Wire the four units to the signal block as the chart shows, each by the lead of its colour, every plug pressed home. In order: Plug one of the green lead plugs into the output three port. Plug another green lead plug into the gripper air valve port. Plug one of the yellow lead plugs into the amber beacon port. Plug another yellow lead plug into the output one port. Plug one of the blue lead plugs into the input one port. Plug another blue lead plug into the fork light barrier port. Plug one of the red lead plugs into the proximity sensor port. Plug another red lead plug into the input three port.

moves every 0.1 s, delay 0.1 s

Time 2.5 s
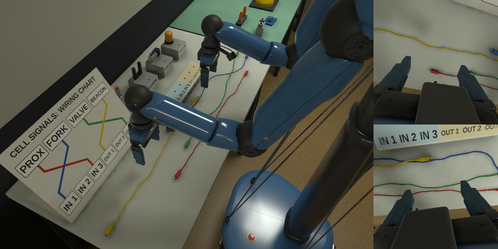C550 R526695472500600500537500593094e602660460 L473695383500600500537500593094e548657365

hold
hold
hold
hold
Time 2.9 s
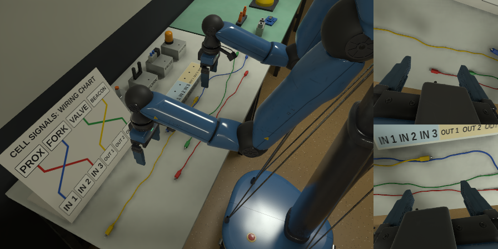C550 R526695472500600500537500593094e602660460 L473696383500600500537500593094e548657365

hold
R504501506502498499500 L504501503499502500500
R506504514503495498496 L507504506497505499494
R509506521504493498500 L510506510495508498500
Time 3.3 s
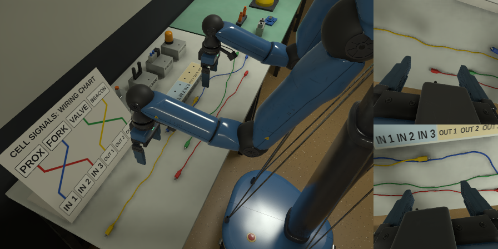C550 R527696474501600502535498594094e602660460 L474696384500600499539501592094e548657365

R512507527506491497493 L512508512494510497490
R516508533507488495500 L515510514493512497500
R520509536508486493497 L517510515492514497495
R522508537508486492500 L517510515491516497500
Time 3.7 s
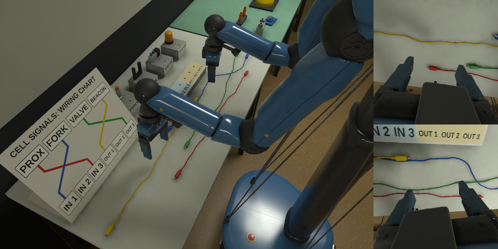C550 R534700489507599512517486598084e605661461 L480700390504599487557509582079e551657368

R523508537508485491496 L516510513491516496497
R523508537508485490500 L515509511491516496500
R523508536507486490497 L514509511492516497496
R522506534507486490500 L513508510492516497500
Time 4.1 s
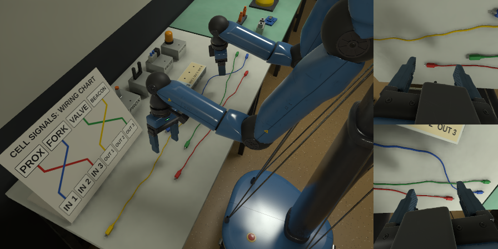C550 R543703503516596524495476597076e607661461 L486704395504596474574515566072e553657371

R522506532507485489496 L513507509491516497497
R521506531506486489500 L512506509491516497500
R521505531506486488497 L511506508491516497497
R520504530506486488500 L510506507491516497500
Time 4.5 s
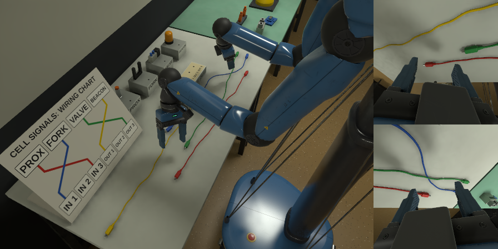C550 R552706517524590536470471591069e610661461 L492707399500592461588519544066e555658374

R518504528505486488497 L510505507491515497497
R517504527505486488500 L510504507491515497500
R515503526505486488496 L509504507491516496500
R514503525505486488500 L509504507491516496500
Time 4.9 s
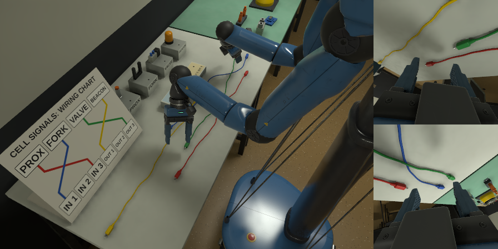C550 R561708531532581550444473578063e612662461 L496710403493585447597518515063e558657377

R513502524505486488497 L508503507491516497495
R511502523504487488500 L508502506491515497500
R509503522504487488497 L508502506491515497500
R507503521504486488500 L507502507490515496500
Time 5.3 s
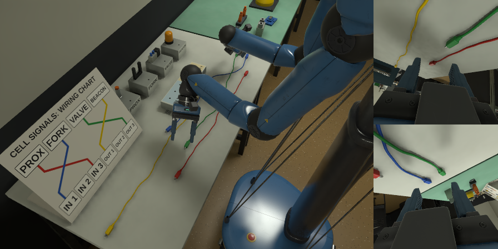C550 R566709541534571561425481563057e612662461 L500711406483577439599514489058e560657380

R506503520504486488500 L507501506490515496496
R504502518504487489500 L506500506491514497500
R503502516503488490496 L506501506491513497500
R502502513503489491500 L505500505492511498500
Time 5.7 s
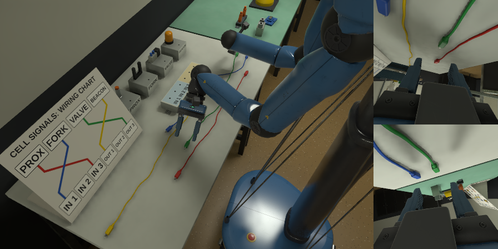C550 R568711549533563570413491548053e613662461 L502712408474570433595506469054e561657381

R501501510502491493500 L504500504494509498500
R500501506501494495500 L503500503496507499500
R500500504501496497500 L502499502497504499497
R500500502 L501500501498502499497
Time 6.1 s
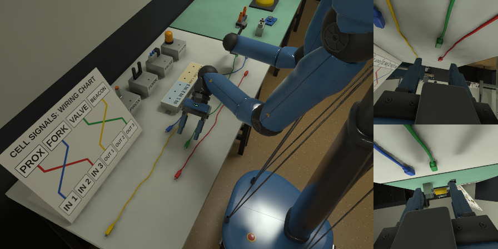C550 R568711553530558576407499537053e613662461 L504712410467565431590501457054e563657383

L500500500500501500497
hold
hold
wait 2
R500505500500500499484 L500506500500499500485
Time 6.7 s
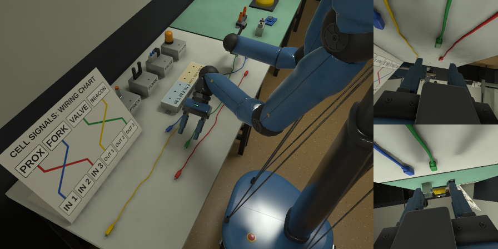C550 R568711553530558576407500536053e613662461 L504712410466564431590500456051e563657383

R500511501500500499475 L500511500500499500477
R499513501 L500513500
R500513501500500500475 L499513500
R500513501 L499513500500499500500
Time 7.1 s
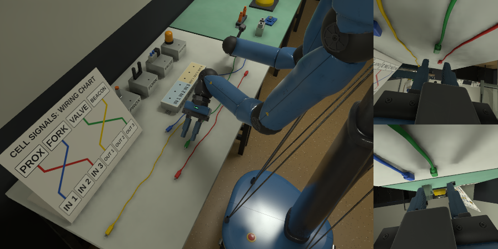C550 R568715553530557576407500536036e612662462 L504716410467564431590500457028e562657384

R500513501 L500512500
R500511500500501501500 L500511500
R500509500 L500509500500500500497
R500507500500500500500 L500507500500500500497
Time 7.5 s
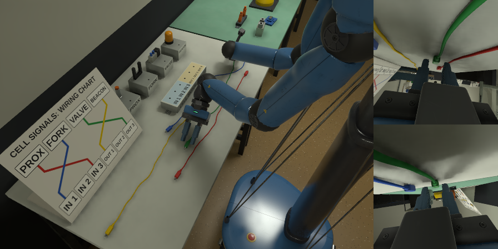C550 R568721554530558576407500537026e610661463 L504722410467564430591500458028e560655387

R500504500 L500504500
R500502500 L500502500501500500497
hold
hold
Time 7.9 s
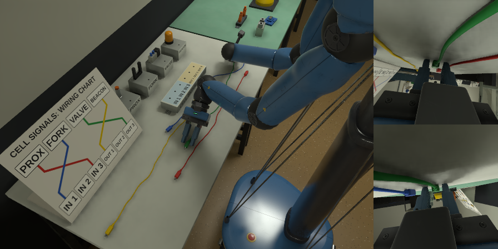C550 R568723554530557576407500537026e610661464 L504723410468564430591500458025e560655387

R500502500500500500474 L500502500500500500475
hold
hold
R500502500499500500500
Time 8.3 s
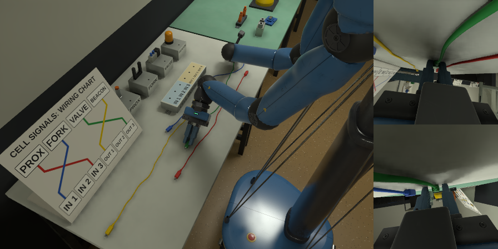C550 R568723554530557577407500537022e610661464 L504723410468564430591500458012e560655387

hold
hold
hold
hold
R500494500498501502500 L500493500502499500500
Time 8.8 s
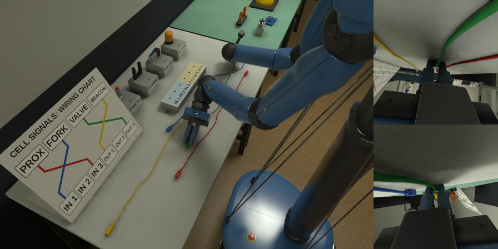C550 R568723554530557577407500537012e610661464 L504723410468564430591500458012e560655387

R500485499496502503500 L501484501505498500500
R497478497494503505500 L502479503508497500500
R492478495493504507500 L503479506510496500500
R485484493492505509500 L503485514513494500500
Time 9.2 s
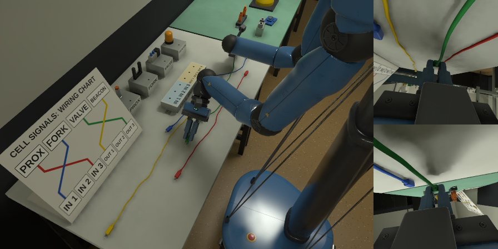C550 R567716553529564571408497540012e612662462 L504716411470571436592504461012e562657383

R478492492491505509500 L503493520515493500500
R475497492490505509500 L503497523516493500500
R474499492489505510500 L503499523516493499500
R474499490489505510500 L503499523517493499500
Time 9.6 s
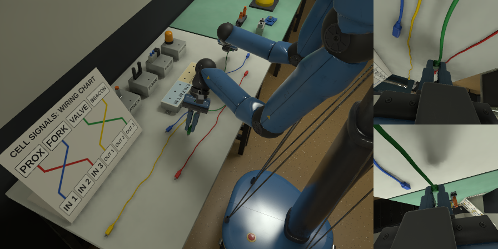C550 R558713549524577559413490548012e608661465 L506713420476584451596512473012e563658381

R475498490490506510500 L503499522517493500500
R475498490490506510500 L504499521517494500500
R475498490490505510500 L504498522517494500500
R474498490490505509500 L503498522516493500500
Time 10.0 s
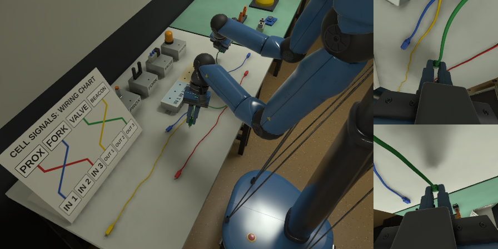C550 R546712545516588545419486557012e601660470 L508712430480594471598516486012e563658380

R473497490489505509500 L502498522516493500500
R472497490489505510500 L502498522517493500500
R472496490490505510500 L502498521517494500500
R471494490490505510500 L503498521517494500500
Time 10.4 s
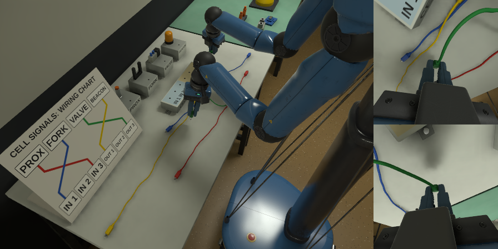C550 R534711541506595530426484565012e595657474 L508711440482598493598518501012e564659378

R471494489490505510500 L503497521517493500500
R470493489490505510500 L503496522516493500500
R469492489490505510500 L502496524516494500500
R468491489490505510500 L502496525517494500500
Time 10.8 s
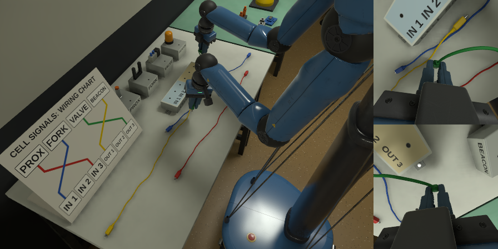C550 R521708536493599515434484573012e590655479 L510710449482597516597516515012e566659375

R467490488489505510500 L502496525517493500500
R466489488490505510500 L502495526517493500500
R465488488490505510500 L503494528517494500500
R465487488490505510500 L503494532517494500500
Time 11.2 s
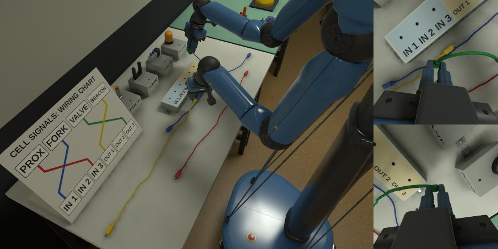C550 R506704531479598501442487580012e584651483 L510708461479590538595510529012e567660373

R465486488490505510500 L502493536517493500500
R464487489490506510500 L502491542516494500500
R465488489490505510500 L503490547514495500500
R469493490490505510500 L502490549509497500500
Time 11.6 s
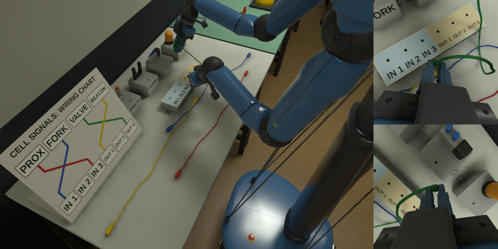C550 R490698526464593489451492587012e577647486 L511705478474579556592502539012e567660375

R474499491490505510500 L502490550
R483507494491505509500 L502490549498501500500
R490511497493504507500 L502491548494502500500
R496512499496502505500 L501494545493502500500
